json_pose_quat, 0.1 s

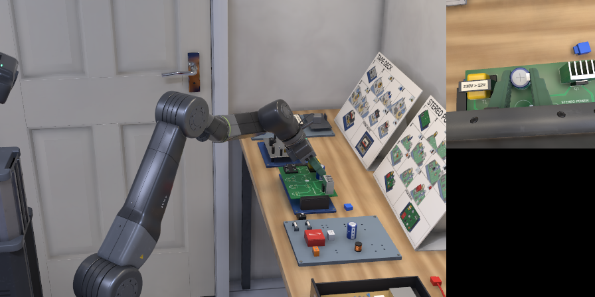R 659 443 872, 61 0 -80, -1 -100 0, 23. Base. Camera 201 -1219 1728, 9 90 -42, 99 -11 -1
{"arm": {"position": [0.659, 0.443, 0.872], "rotation": [0.001, -0.948, 0.004, -0.320], "gripper": 0.023}, "base": [0.000, 0.000, 0.000]}

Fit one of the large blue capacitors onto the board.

{"arm": {"position": [0.659, 0.443, 0.871], "rotation": [0.000, -0.948, 0.004, -0.318], "gripper": 0.037}}
